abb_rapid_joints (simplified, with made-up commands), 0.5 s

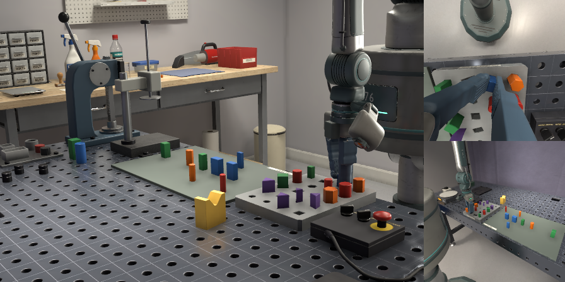R joints -24 57 125 8 -3 23, 388 159 42, 1 0 -100, 13 99 0, 11. Torso joints 404. Base. Camera 1148 1090 425, -41 -88 -24, -90 43 -4
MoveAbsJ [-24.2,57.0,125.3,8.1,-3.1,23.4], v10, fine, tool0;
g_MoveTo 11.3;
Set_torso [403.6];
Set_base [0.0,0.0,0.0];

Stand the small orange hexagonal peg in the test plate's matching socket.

MoveAbsJ [-24.5,57.0,125.4,6.8,-3.5,24.9], v20, fine, tool0;
g_MoveTo 26.3;
Set_base [-0.1,0.0,0.0];
